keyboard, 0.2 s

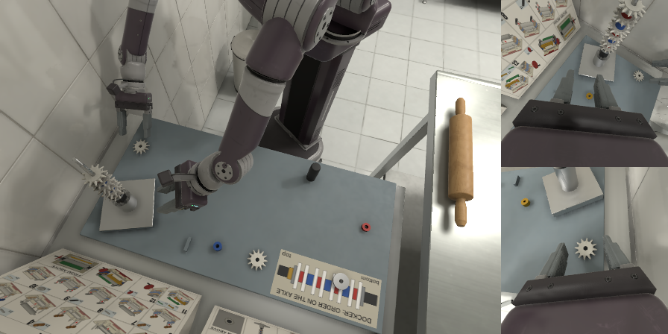R -354 772 481, -8 67 -74, -99 0 11, 67. L -196 645 218, -74 67 -10, -13 0 99, 39. Base. Camera 849, 1 91 42, 100 -1 0

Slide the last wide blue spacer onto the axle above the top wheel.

L> d34 f27 s20 q1
